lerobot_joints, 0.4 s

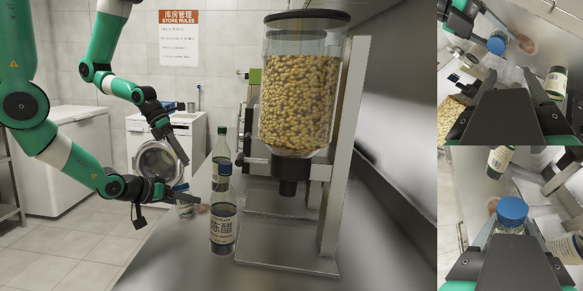R joints -48 -9 53 1 18 -30, 230 58 59, 59 66 -46, 80 -42 43, 55. L joints -20 -41 121 1 -38 -135, 200 124 158, 62 -24 -75, -26 84 -48, 60. Torso joints 518. Base. Camera 431 -634 431, -16 95 -27, 98 18 3
{"right_j1.pos": -48.4, "right_j2.pos": -8.6, "right_j3.pos": 53.5, "right_j4.pos": 1.1, "right_j5.pos": 18.1, "right_j6.pos": -29.7, "right_grip.pos": 69, "left_j1.pos": -20.2, "left_j2.pos": -41.0, "left_j3.pos": 121.0, "left_j4.pos": 0.6, "left_j5.pos": -38.3, "left_j6.pos": -134.6, "left_grip.pos": 75, "t1.pos": 518.4, "forward.pos": 0.0, "left.pos": 0.0, "turn_left.pos": 0.0}

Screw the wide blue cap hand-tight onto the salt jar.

{"right_j1.pos": -48.5, "right_j2.pos": -6.4, "right_j3.pos": 47.2, "right_j4.pos": 0.1, "right_j5.pos": 23.1, "right_j6.pos": -8.3, "right_grip.pos": 57, "left_j1.pos": -14.8, "left_j2.pos": -42.4, "left_j3.pos": 121.6, "left_j4.pos": 0.1, "left_j5.pos": -35.1, "left_j6.pos": -134.2, "left_grip.pos": 100, "t1.pos": 518.5, "forward.pos": 0.1, "left.pos": 0.2, "turn_left.pos": 0.0}
